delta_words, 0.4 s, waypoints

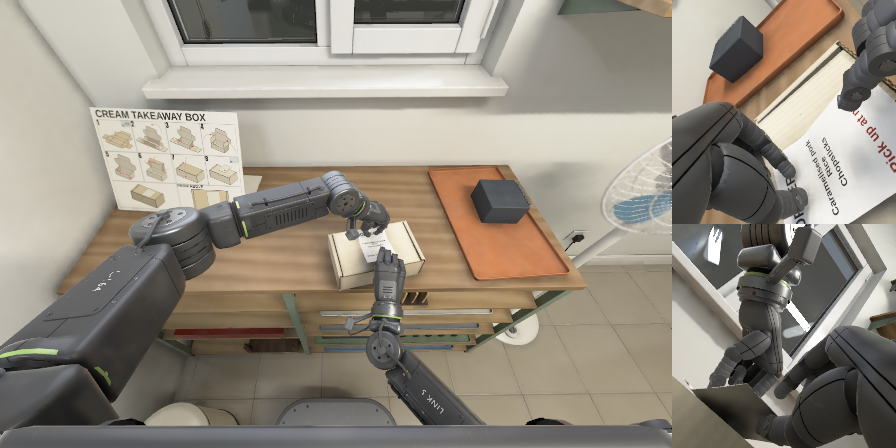R 109 528 324, 14 37 92, -2 -93 38, 9, tips 14 24 105, 13 54 105, 6 36 62, -8 33 55, -18 32 50. L 96 548 404, -2 100 7, -95 0 -31, 3, tips 13 -27 104, 13 -50 104, 5 -37 63, -8 -34 55, -18 -33 50. Base. Head 0 52. Camera 1403, 0 78 62, 100 0 0

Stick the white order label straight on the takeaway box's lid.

R right 22 up 12 near 49 close 1t499501499i500499500m500500500r500500499l500500500 L left 1 down 5 tipaway 0 open 17t500510502i498489502m500500500r500500500l500500500 B500501500
